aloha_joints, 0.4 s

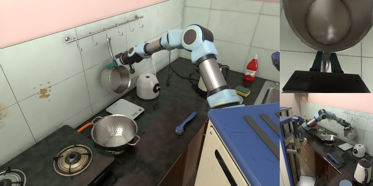R joints 84 47 34 81 23 0 -52, 584 -837 321, 62 -61 -50, 70 71 0, 20. Torso joints 742. Camera 525 290 857, -9 -83 -56, -99 12 -3
[1.472, 0.829, 0.597, 1.411, 0.409, 0.004, -0.909, 0.26, 0.742]

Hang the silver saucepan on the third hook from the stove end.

[1.496, 0.843, 0.636, 1.414, 0.397, -0.019, -0.922, 0.00, 0.742]
